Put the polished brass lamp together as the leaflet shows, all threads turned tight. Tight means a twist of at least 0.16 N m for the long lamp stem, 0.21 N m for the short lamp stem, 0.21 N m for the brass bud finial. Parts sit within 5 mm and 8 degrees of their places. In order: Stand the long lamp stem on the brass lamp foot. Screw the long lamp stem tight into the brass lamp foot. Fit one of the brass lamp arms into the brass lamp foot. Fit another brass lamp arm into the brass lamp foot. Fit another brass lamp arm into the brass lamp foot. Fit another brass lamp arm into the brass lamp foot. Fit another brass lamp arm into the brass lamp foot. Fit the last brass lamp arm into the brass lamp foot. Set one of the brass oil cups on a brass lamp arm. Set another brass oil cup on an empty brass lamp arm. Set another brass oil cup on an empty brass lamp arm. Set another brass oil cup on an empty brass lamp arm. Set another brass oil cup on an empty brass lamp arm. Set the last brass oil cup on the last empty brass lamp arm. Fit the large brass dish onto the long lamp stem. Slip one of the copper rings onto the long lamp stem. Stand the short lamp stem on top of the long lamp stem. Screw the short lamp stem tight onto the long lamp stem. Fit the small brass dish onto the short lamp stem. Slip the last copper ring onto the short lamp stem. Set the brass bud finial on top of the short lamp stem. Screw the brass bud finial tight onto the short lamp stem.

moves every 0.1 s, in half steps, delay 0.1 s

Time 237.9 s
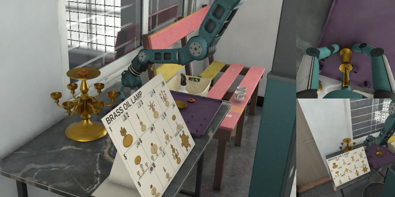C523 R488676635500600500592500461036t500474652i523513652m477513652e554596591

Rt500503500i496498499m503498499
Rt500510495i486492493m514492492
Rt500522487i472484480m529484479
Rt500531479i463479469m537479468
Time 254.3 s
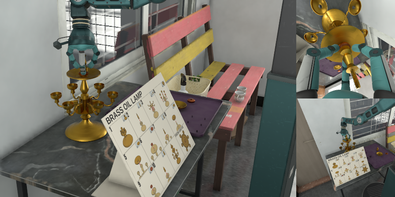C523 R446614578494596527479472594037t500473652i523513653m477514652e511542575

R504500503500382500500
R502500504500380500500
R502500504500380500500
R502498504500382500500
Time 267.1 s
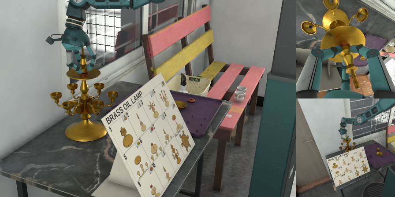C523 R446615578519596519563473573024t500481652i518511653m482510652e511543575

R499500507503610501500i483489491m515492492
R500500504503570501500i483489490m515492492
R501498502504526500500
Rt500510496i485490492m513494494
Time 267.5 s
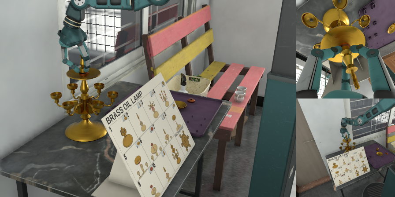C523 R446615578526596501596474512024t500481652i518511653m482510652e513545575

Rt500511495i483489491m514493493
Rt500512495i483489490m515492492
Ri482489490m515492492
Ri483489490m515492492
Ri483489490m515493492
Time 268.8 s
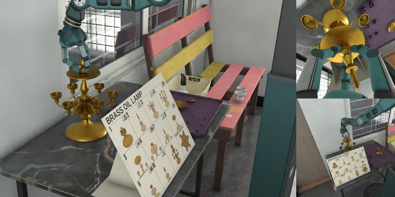C523 R446615578526596503596473510027t500479653i519511653m481511653e513545574

R503498501499474498500t500498499i502501499m498501499
R504498498499428498500t500498499i502501499m498501499
R503500496500394500500t500495499i504502500m496502500
R502502495500384500500t500495500i503502500m497502501
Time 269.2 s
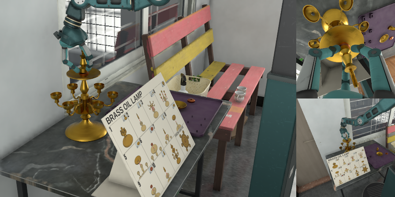C523 R446614578524596512586473543032t500476652i521512652m479512652e513545575

R505500496500382500500t500496500
R504498498500380500500t500499500
R504500500500380500500t500501500
R503500501497382499500
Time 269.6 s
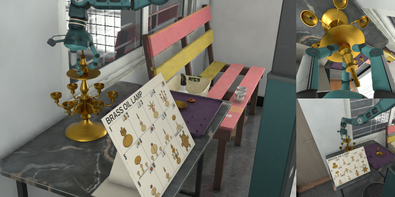C523 R447614578506596527521472594039t500472652i524514652m477514653e512544575

R504500503499382498500
R504498503500380500500
R505500502500380500500
R504500503499382498500
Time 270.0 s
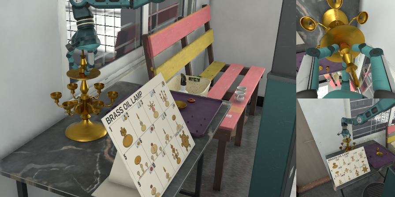C523 R447614578483596521440473575038t500473652i524514652m476514653e511542575

R502500504501382497500
R502498504500382500500
R499498503500382500500
R499500503500380500500
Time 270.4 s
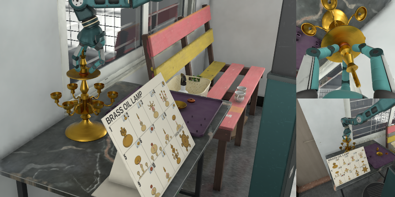C523 R447614578473596500404473502038t500473652i524514652m476514653e510541575

R499498503502380499500
R499500503502380499500
R496500502500382500500
R496500500500382500500
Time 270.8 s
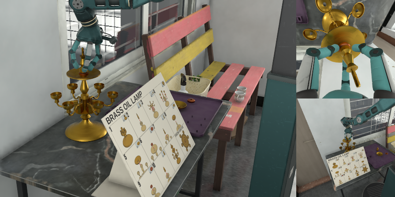C523 R447614579483596479439473426038t500473652i524514652m476514653e511542574

R496500500501382502500
R497500499501380502500
R497502499500380500500
R496500497500382500500
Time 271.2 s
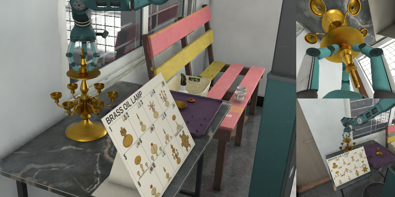C523 R447614579505596473519473406038t500473652i524514652m476514653e512544574

R496500497501382502500
R496500497501382502500
R497500499501410502500
R498500501501456502500
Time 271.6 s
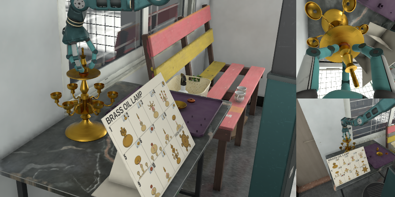C523 R446614578524596487584473453038t500473652i524514652m476514653e513544574

hold
hold
hold
hold
hold
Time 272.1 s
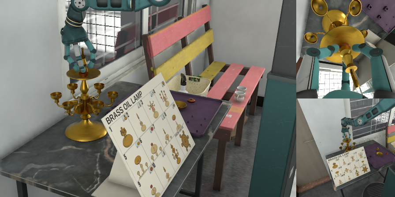C523 R446614578524596490589474462038t500473652i524514652m476514653e513545574

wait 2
R500502500t500505500i495497500m505497500
Rt500510500i491495500
R500500500500502500500t500507500i496497500m505497500
R502498499499510498500t500504501i495497500m505497500
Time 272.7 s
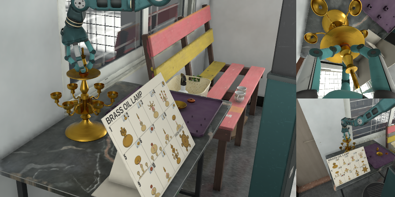C523 R446615578524596490589474462028t500479652i519511653m480512653e513545574

R503500501499550498500t500502499i495497498m506497498
R505502502500592500500t500508496i489494494m511494494
R505502502500612500500t500513493i483490490m516491490
R505500502500618500500m516491491
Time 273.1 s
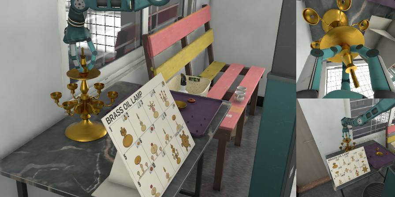C523 R446615578517596479562473426025t500479652i518510653m481511653e513545574

R505500502500620500500
R504500500500620500500
R505498497499620498500t500509496i486492493m514492493
R505498497499620498500t500510496i485491492m515491492
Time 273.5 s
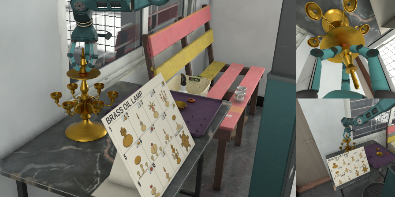C523 R447615578494596474482473405024t500480652i518510652m482511652e512544574

R504500498499618498500t500511495i484491491m516491491
R503500496499618498500
R503498496500620500500
R503498496498618501500t500509496i486492493m514492493
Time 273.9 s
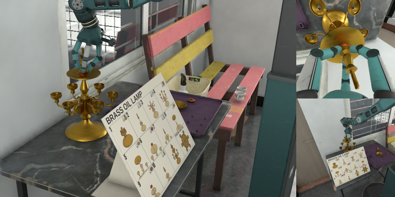C523 R447615578476596488415473454024t500480651i518510652m482511652e510541574

R500500496498618501500t500508497i488493494m512493494
R500500496498620501500t500509496i486492493m514492493
R498500496500620500500t500508497i488493494m512493494
R498500496500620500500
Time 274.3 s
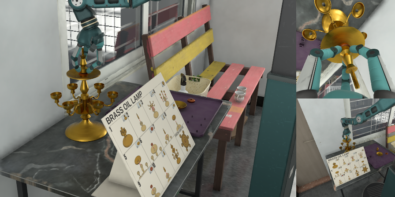C523 R447615578475596511411473537025t500480651i518510652m481511652e510541574

R497500499498620501500t500509497i486492493m514492493
R497500499499620503500t500510496i484491492m516491492
R496500500501618502500t500511495i483490491m516491491
R496500502501620502500m516491491
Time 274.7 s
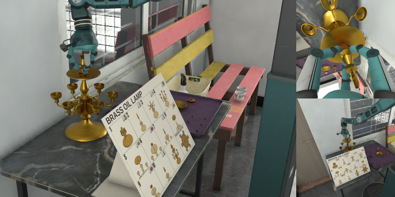C523 R447615577493596526473473592025t500481652i518510653m482511652e510541575

R496500502501620502500
R497500504501620502500
R498500505501620502500
R498500505501620502500
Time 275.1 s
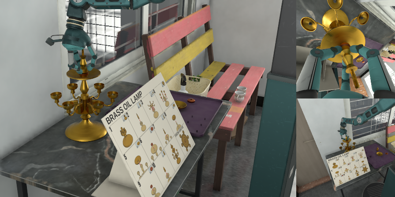C523 R446615578516596521554473579025t500480651i518510653m482510652e511542575

R498500505503620501500
R500500504503610501500
R500500504503568501500
R501500502503526501500
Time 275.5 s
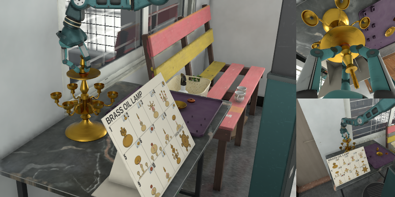C523 R446615578527596502595473515025t500480651i518510653m482510652e512544575

hold
hold
Rt500508497i487492493m512494494
R502500499502498499500t500503499i495497498m504498498
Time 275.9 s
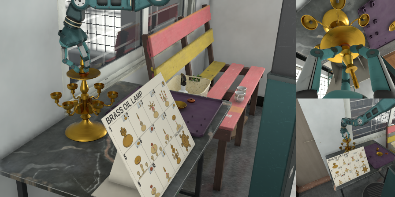C523 R446615578526596502596474510024t500480651i518510653m482510652e513545575

Rt500499500i501500500m499500500
R502500499500492500500t500499500i501501500
R501500497500460500500t500498500i502501500m499501500
R503500496502424499500t500498500i502501500m498501500
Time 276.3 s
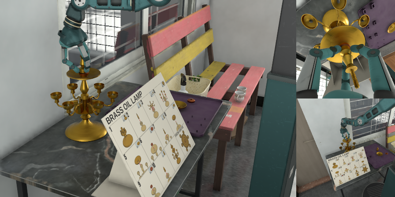C523 R446615578526596504595474516028t500478652i520511653m480511653e513545575

R503500496502400499500t500496500i503502500m497502500
R504500498499388498500
R504498498499382498500
R502498499498380501500i502501500m499501500
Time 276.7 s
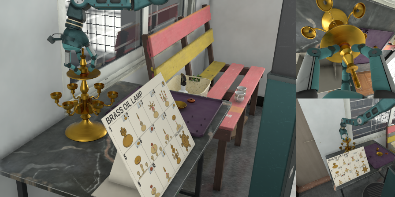C523 R447615578517596522558472577035t500474652i523513653m478513653e512544575

R503500501498380501500
R505500502500382500500
R504498500500388500500t500499501
R504500500499398498500
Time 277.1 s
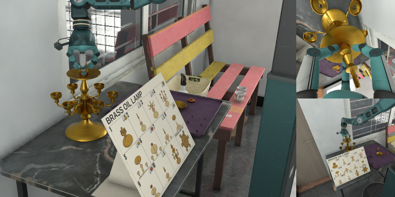C523 R447615578493596527477472593037t500474652i524514653m477513653e512543575

R503500501499438498500t500499500
R500500500499478498500
hold
hold
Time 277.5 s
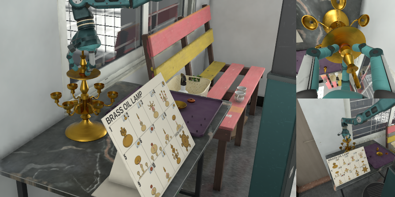C523 R447615577485596521443474578038t500473652i524514653m477513653e510541575

Rt500502500i496498499m503498500
Rt500508500i494497499m505497500
R501500502501502502500t500510501
R500500500501510502500t500504500i496497500m505497500
R498500501500540500500i499499500m502499500
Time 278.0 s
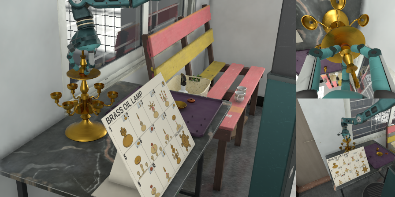C523 R447615578485596522444473579028t500479653i520512652m480511653e510541575

R496500500500576500500t500512493i483490491m517490490
R496500500500600500500t500525486i470482479m530483478
R494500501500614500500t500533479i461477467m538478467
R495500503500618500500
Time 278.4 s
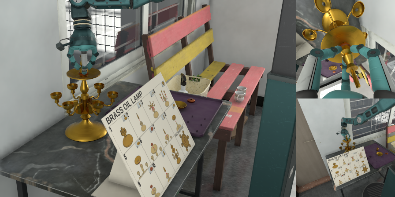C523 R447615578497596527488473596024t500481651i519511652m483510652e511542575

R495500503501618502500t500530481m537479469
R495498504501620502500i461477467
R496498506503620501500t500529482
R499498507503614501500
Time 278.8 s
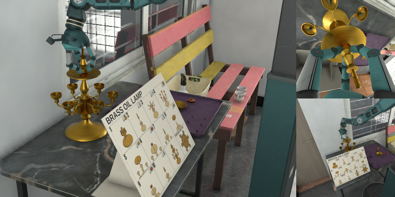C523 R446615577519596518566473570022t500482650i519511652m484509651e512543575

R499498507503600501500
R500498504502562499500
R502498504502524499500
hold
